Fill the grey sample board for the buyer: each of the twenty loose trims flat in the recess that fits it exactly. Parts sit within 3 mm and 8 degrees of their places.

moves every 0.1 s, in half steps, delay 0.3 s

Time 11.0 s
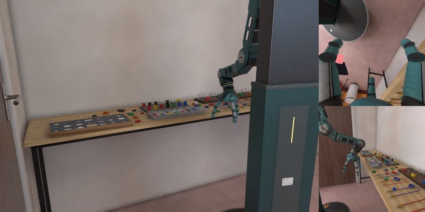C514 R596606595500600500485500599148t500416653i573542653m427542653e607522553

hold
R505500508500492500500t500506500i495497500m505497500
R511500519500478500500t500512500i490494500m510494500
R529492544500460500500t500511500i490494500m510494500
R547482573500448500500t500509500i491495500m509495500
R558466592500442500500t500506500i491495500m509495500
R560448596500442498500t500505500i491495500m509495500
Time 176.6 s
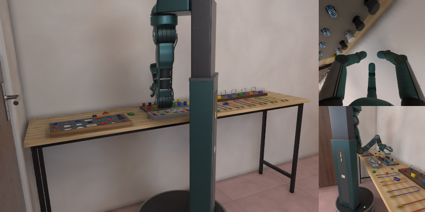C514 R506582684497551586451424543030t500476653i521512653m480512653e506578589

R637514513453494461500
R635520505444488468500
R626524496434480476500
R614528489427476487500
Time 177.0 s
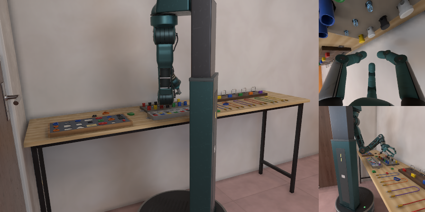C514 R534585688516565574434451557030t500476653i521512653m480512653e510574602

R595532482426472499500
R577534477429470511500
R559536476439472518500
R541540479453478519500
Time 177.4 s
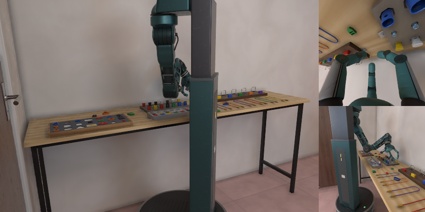C514 R558591685517590540420489559030t500476653i521512653m480512653e521565618

R521534485471486514500
hold
R500504498
hold
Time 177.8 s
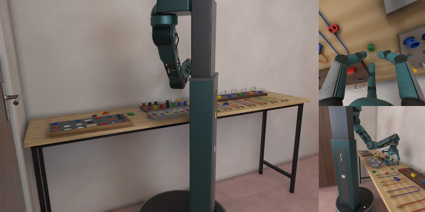C514 R569599680501600503411499545030t500476653i521512653m480512653e529557627

R500500500
R500510500
R500528500
R500538500
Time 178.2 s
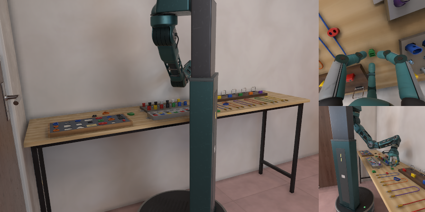C514 R569600679499600500410499544030t500476653i521512653m480512653e529557627

R500532500
R498520500
hold
R498504500m499500500
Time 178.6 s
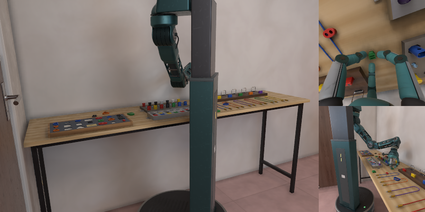C514 R569606679500600500410500544030t500476653i521512653m480512653e529557626

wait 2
Rt500505500i496497500m504497500
hold
Rt500506500
Rt500506500i495497500m505497500
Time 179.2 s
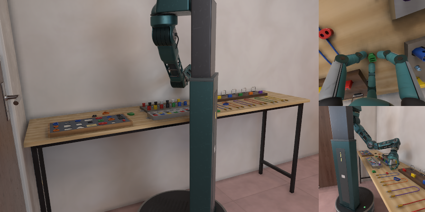C514 R569607679500600500410500544030t500477653i520512652m480512653e529557626

Rt500506500m505497500
Rt500502499i499499499m501499499
R498506500i498499498m502499498
hold
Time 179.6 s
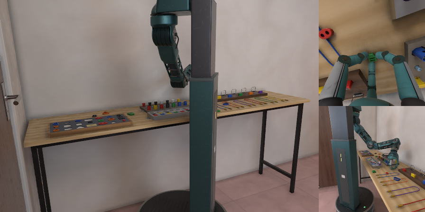C514 R569607679500600500410500544020t500482653i516509653m484509653e529557626

R498502500
R498496500
R498480500
R496454500500498500500
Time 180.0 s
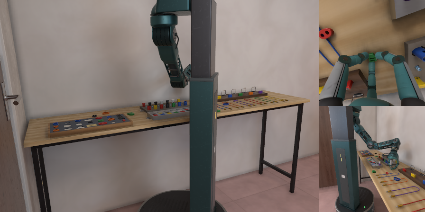C514 R569607679500600500410500544020t500482652i516509652m484509652e529557626

R474432502504490496500
R436422504512476493500
R400434504514460493500
R376452506512450493500
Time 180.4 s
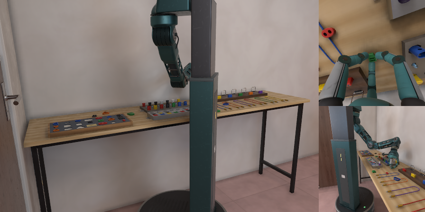C514 R568601680500600501410500543020t500482653i516509652m484509652e528558627

R364472505506444494500
R360486503502440496500
R362496499500438498500
R361500493498438500500
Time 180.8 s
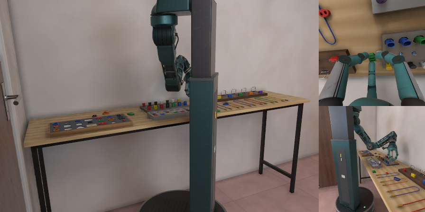C514 R547589681504599510401502516020t500482653i516509652m484509652e515565621

R363500485498438500500
R364498475498436498500
R367500463498436498500
R373500450498434498500
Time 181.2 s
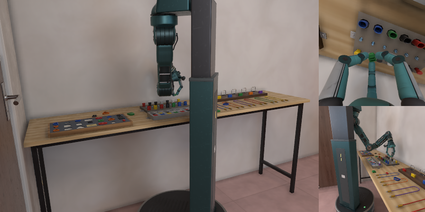C514 R519587680502599511404505472020t500482653i516509652m484509652e503569614

R378500438496434498500
R385500425496434498500
R394500413496434500500
R401500402498432500500
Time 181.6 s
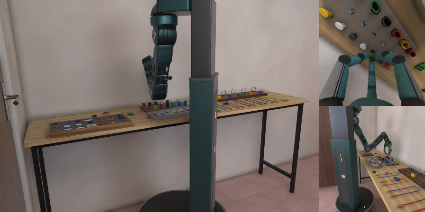C514 R491587672499600509428506431020t500482653i516509652m484509652e495572604

R411500394498432498500
R421500387496434498500
R428502380496432498500
R434502378496430498500
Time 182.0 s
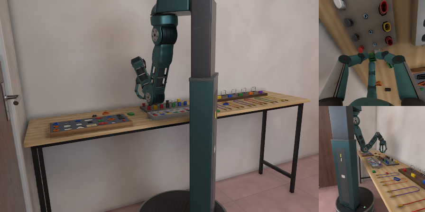C514 R469587653498600507468506406020t500482653i516509652m484509652e493576592

R440502376496428498500
R444500371496428498500
R447502369496426498500
R449504369496424498500
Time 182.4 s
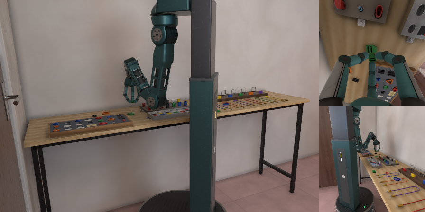C514 R455587629498600504517505402020t500482653i516509652m484509652e497578581

R452510371496422498500
R456516371496424496500
R463524386496434498500
R470534412498450498500
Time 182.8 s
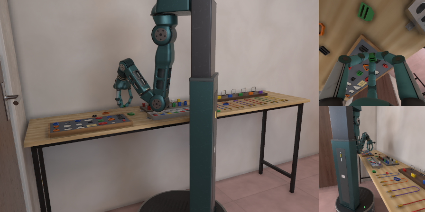C514 R444588602498600502565503424020t500482653i516509652m484509652e500579575

R483532447498470498500
R492518476496486500500
hold
hold
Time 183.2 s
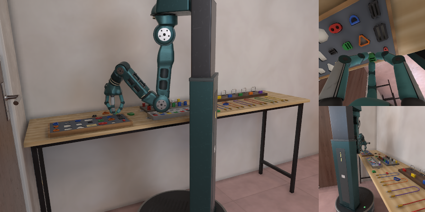C514 R437593581500600501591500458020t500482653i516509652m484509652e503579573

hold
R498518500500498500500
R498532500500496500500
R500534500
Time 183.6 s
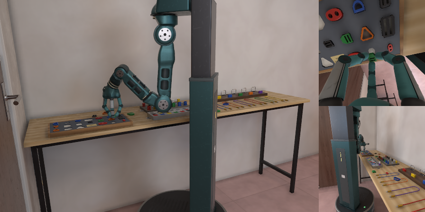C514 R436594579500600500592500461020t500482653i516509652m484509652e504579573

R500524498
R500516498
R500508500
hold
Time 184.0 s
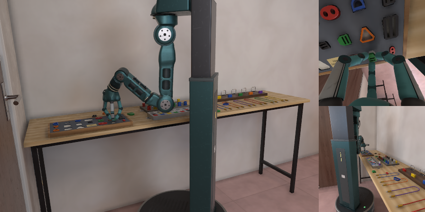C514 R436600579500600500593500463020t500482653i516509652m484509652e508579573

hold
R500500500
hold
Ri499499500m501499500
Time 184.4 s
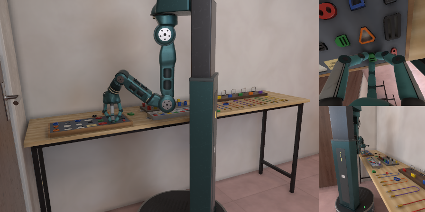C514 R436601579500600500593500463020t500482653i516509652m484509652e508579573

Rt500501500i500499500m501500500
Rt500499500i501500500m499500500
Rt500498500i501501500m499501500
Rt500497500i502501500m498501500
Rt500497500i502501500m497501500
Rt500497500i503502500m497502500
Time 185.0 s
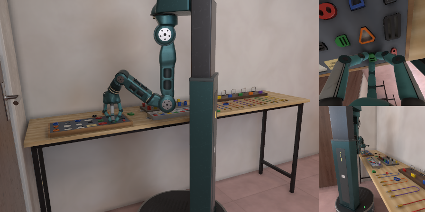C514 R436601579500600500593500463021t500481653i517510653m484509653e509579573

hold
hold
hold
R500496500
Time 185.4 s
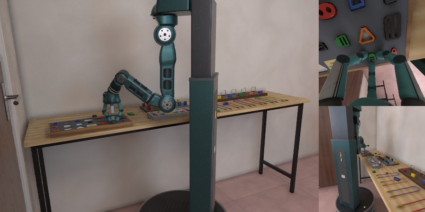C514 R436601579500600500593500463028t500478653i519511652m481511653e509579573

R502476506500502500500
R505452516500506500500t500499500i499500500
R521446553500522500500
R538454590500538498500
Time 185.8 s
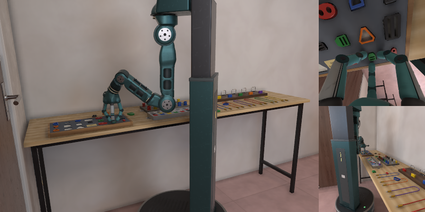C514 R436600579500600500593500463030t500477653i520512652m480511653e508579573

R549470613500550498500
R552480623502554500500
R554488627502556500500
R556492625502556498500
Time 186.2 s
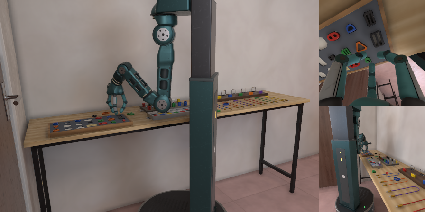C514 R443590595500600499582500442030t500476653i520511652m480511653e503579575

R560498624502554498500
R564500624502552498500
R568500622502550498500
R570500618502546498500
